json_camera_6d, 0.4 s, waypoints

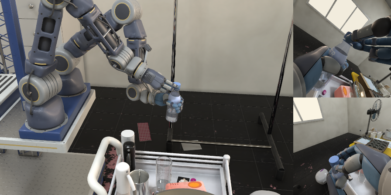R 96 -41 1232, 75 36 56, 40 43 -81, 15, tips 10 20 105, 21 56 108, 5 39 99, -8 34 53. L 116 33 1239, 27 45 -85, -96 13 -24, 0, tips 14 -34 100, 16 -43 100, 4 -34 102, -9 -39 100. Camera 913, 0 -88 -48
{"right": {"position": [0.096, -0.041, 1.232], "rotation": [0.533, -0.827, -0.178, 0.397, 0.431, -0.810], "gripper": 0.015, "thumb": [0.010, 0.020, 0.105], "index": [0.021, 0.056, 0.108], "middle": [0.005, 0.039, 0.099], "ring": [-0.008, 0.034, 0.053]}, "left": {"position": [0.116, 0.033, 1.239], "rotation": [-0.006, -0.881, -0.474, -0.962, 0.135, -0.238], "gripper": 0.000, "thumb": [0.014, -0.034, 0.100], "index": [0.016, -0.043, 0.100], "middle": [0.004, -0.034, 0.102], "ring": [-0.009, -0.039, 0.100]}}

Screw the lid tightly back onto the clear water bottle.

{"right": {"position": [0.100, -0.042, 1.234], "rotation": [0.529, -0.829, -0.179, 0.398, 0.429, -0.811], "gripper": 0.060, "thumb": [0.012, 0.007, 0.104], "index": [0.019, 0.072, 0.105], "middle": [0.005, 0.085, 0.103], "ring": [-0.008, 0.034, 0.055]}, "left": {"position": [0.113, 0.034, 1.237], "rotation": [-0.025, -0.874, -0.486, -0.959, 0.158, -0.234], "gripper": 0.000, "thumb": [0.014, -0.071, 0.074], "index": [0.017, -0.028, 0.092], "middle": [0.005, -0.025, 0.096], "ring": [-0.009, -0.036, 0.098]}}
